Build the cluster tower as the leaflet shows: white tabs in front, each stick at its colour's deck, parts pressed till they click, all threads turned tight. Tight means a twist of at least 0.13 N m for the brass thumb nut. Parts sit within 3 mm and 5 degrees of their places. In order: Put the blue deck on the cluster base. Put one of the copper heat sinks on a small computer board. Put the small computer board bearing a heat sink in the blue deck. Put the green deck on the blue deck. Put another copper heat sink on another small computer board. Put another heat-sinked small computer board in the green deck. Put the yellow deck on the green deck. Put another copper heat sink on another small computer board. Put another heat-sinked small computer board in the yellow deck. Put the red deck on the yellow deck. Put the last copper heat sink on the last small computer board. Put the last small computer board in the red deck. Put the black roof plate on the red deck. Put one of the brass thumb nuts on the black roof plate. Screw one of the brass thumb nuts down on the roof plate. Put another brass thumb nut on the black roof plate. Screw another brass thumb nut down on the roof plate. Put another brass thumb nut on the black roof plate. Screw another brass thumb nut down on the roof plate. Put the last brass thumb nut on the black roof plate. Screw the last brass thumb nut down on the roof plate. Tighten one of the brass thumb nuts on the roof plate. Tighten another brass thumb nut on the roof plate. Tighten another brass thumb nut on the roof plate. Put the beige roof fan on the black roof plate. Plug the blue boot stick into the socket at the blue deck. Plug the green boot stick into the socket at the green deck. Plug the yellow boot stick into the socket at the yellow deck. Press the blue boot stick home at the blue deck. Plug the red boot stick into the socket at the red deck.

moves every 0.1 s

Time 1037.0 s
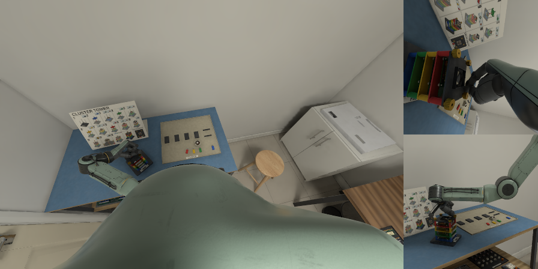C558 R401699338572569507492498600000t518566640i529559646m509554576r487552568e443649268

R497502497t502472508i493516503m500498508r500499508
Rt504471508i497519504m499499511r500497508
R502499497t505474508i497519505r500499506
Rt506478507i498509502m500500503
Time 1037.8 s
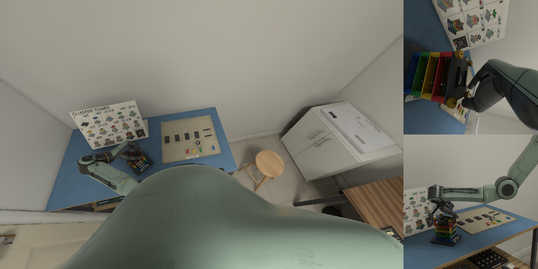C558 R402700337572569506491500600019t522527650i521578650m508553589r487549580e444649268

Rt499505499
Rt496508499
Rt495507499
R499500500t497505499
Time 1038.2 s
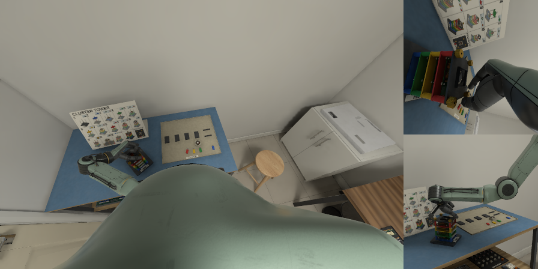C558 R401700337572569506491500600016t522531650i521578650m508553589r487549580e444649268

Rt497505499
Rt498506499
R500499501
Rt498507498
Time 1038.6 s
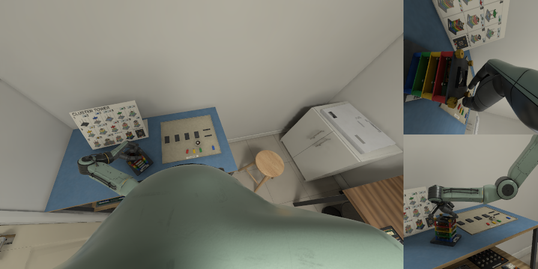C558 R401700337572569506491500600015t520532649i521578650m508553589r487549580e444649268

Rt498507498
Rt498508498
R501492502500498500500
R504483503499496500500i500501500
R509485504497491501500t498504498i499504500
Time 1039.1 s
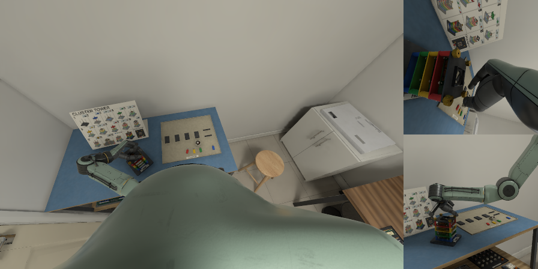C558 R402696337572569508488500599010t518536648i521578650m508553589r487549580e446651268

R515497505496486501500t500494500i499507500
R519504505495483501500t501486501i499510500
R519505505495482501500t502485501i500510499
R519505506495482501500
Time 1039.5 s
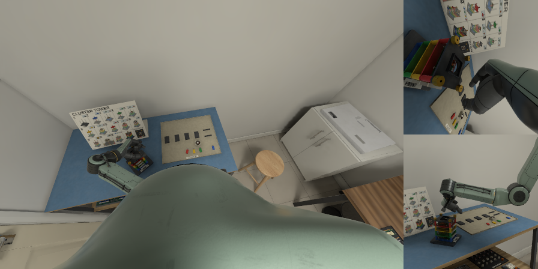C558 R408697340567572520465507593026t519526648i520588650m508553590r487549580e460659263

R519505506495482501500i500503500
R519505506495482501500
R519505505495482501500
R519505506495482501500
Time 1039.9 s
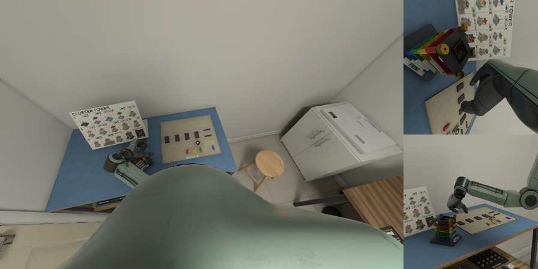C558 R416699343558575531440514579032t520521648i520591650m508553589r487549580e475664259

R519505506495482501500
R518505506495482501500
R519506506495482501500
R519506507495482501500
